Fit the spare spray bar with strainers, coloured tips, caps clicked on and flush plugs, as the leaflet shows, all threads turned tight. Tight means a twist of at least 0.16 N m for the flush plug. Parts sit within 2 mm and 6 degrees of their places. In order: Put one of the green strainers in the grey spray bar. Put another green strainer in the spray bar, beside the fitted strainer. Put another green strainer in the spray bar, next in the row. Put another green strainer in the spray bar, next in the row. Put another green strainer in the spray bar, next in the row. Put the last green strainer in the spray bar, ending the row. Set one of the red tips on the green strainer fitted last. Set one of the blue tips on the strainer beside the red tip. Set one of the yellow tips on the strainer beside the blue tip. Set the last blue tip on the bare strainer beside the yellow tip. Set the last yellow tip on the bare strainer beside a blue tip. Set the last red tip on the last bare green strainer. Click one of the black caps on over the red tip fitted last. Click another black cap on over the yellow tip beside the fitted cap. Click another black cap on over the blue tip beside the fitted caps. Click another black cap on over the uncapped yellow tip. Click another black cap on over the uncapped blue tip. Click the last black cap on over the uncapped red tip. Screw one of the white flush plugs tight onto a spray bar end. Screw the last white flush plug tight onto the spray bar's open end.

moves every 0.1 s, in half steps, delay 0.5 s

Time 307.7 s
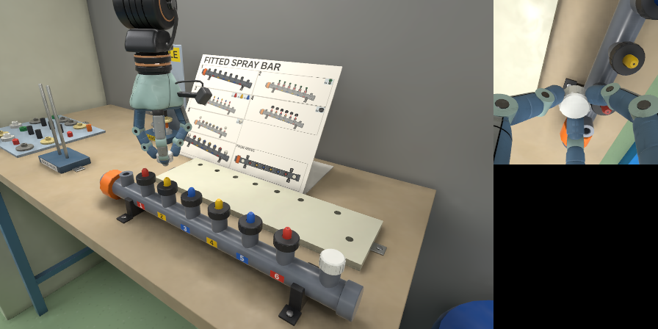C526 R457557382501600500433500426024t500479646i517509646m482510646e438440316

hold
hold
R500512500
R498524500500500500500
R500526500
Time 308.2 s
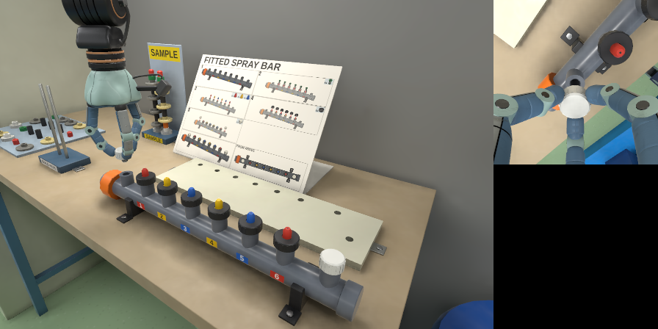C526 R442556384500600500460500408024t500479646i517510647m482510646e434439317

R500522500
R500518498
R500514498
R500512500
R500510500500506500500
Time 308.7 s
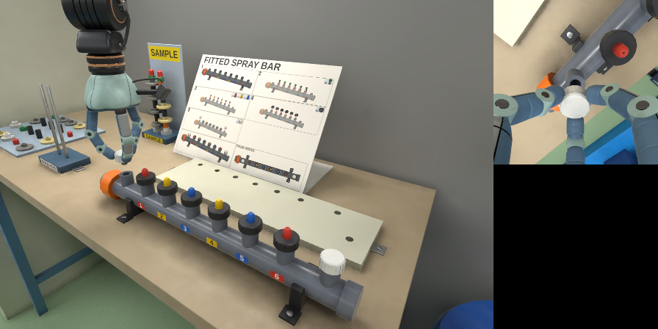C526 R442559384500600500460500408024t500479646i517510647m482510646e434440319

R500506500500544500500
R500502500500586498500
R500502500500608498500
R498502500500612500500
R498502500500612500500
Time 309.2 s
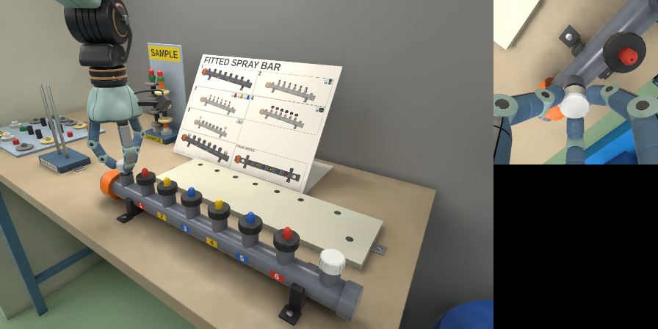C526 R442564384500600500459500409025t500479646i517510647m482510646e434442321

R500502500500610500500
R498502500500612500500
R498502502498610500500
R500502502498608500500
R500502502500612498500
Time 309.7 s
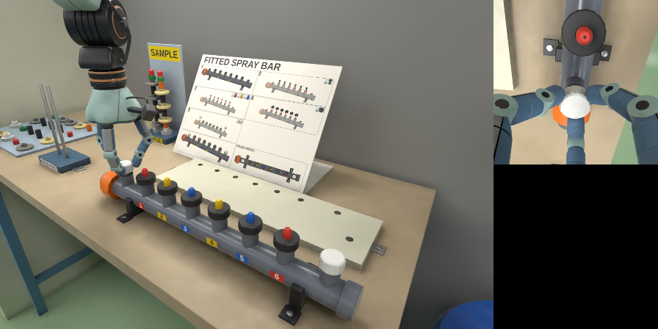C526 R441564383500600500405500468024t500479646i517509647m482510646e434442321

R498502502500610498500t500507497i491496496m507494496
R500502502500610500500
R500502502500610500500
R500500500500612498500
R500500500500610498500
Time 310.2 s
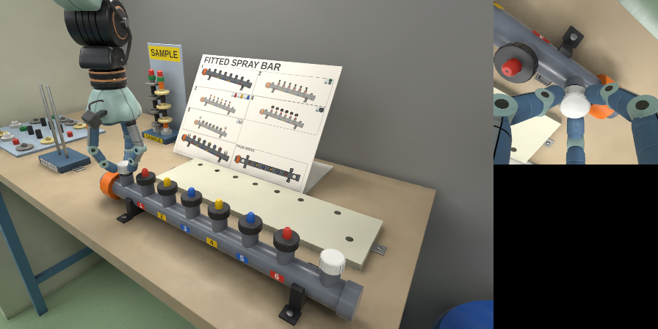C526 R441564384500600500424500565024t500479646i517509647m482510646e434442321

R500502502500610500500
R502502502500608500500
R502500500500608500500
R500500500500608500500
R500502500500608498500
